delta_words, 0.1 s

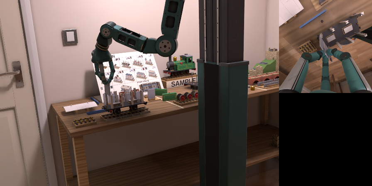R -178 250 1316, 7 100 0, 83 -6 -55, 2, tips 0 -8 152, 10 6 153, -8 4 152. Base. Camera 436, -2 24 97, 100 7 0

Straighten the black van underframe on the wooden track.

R down 3 close 2t500503498i493497497m504498498 B500500500
